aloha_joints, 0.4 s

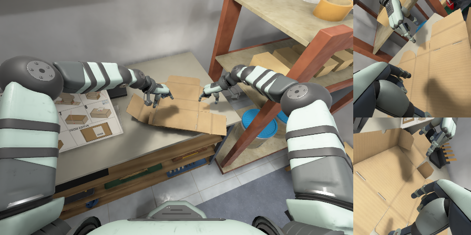R joints 99 20 38 50 5 -51 -95, 627 -157 92, 0 1 -100, 21 98 1, 47, tips 13 -1 104, 13 80 106, 5 37 63, -9 33 55. L joints 113 15 33 79 4 -19 -65, 597 60 121, 0 1 -100, -54 84 0, 60, tips 13 10 103, 13 -88 104, 5 -37 62, -9 -34 55. Torso joints 747. Base. Head 0 55. Camera 128 -1 669, 57 0 -82, 0 -100 0
[1.975, 0.256, 0.584, 1.375, 0.078, -0.336, -1.133, 0.74, 0.013, 0.010, 0.103, 0.013, -0.088, 0.104, 0.005, -0.037, 0.062, -0.009, -0.034, 0.055, 1.719, 0.353, 0.667, 0.874, 0.092, -0.896, -1.662, 0.58, 0.013, -0.001, 0.104, 0.013, 0.080, 0.106, 0.005, 0.037, 0.063, -0.009, 0.033, 0.055, 0.747, 0.000, 0.000, 0.000, -0.002, 0.962]

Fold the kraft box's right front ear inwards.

[1.975, 0.256, 0.584, 1.375, 0.078, -0.336, -1.133, 0.74, 0.013, 0.010, 0.103, 0.013, -0.089, 0.105, 0.005, -0.036, 0.061, -0.009, -0.034, 0.055, 1.719, 0.352, 0.667, 0.874, 0.092, -0.896, -1.662, 0.74, 0.013, -0.010, 0.103, 0.013, 0.088, 0.104, 0.005, 0.037, 0.063, -0.009, 0.033, 0.056, 0.747, 0.000, 0.000, 0.000, -0.003, 0.962]
